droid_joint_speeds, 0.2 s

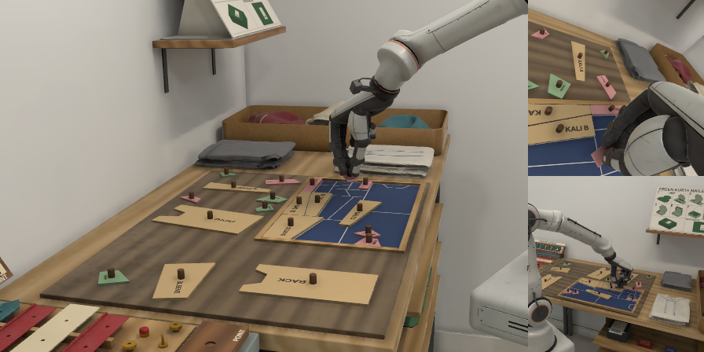R joints -1 -8 125 -27 33 21, 566 -1 81, 0 2 -100, 97 -25 -1, 2, tips 22 55 177, 34 78 178, 9 79 178, -14 58 88, -31 56 80. Torso joints 347. Base. Camera -323 1276 503, 65 -71 -27, -75 -66 -3

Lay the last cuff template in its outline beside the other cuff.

[0.14, 0.35, -0.29, -0.83, 0.31, 1.24, 1.00, 0.000, 0.000, 0.000, 0.000, 0.000, 0.000, 0.000, 0.000, 0.000, 0.000, 0.000, 0.000, 0.000, 0.000, 0.000, 0.000, 0.000, 0.000, 0.00]
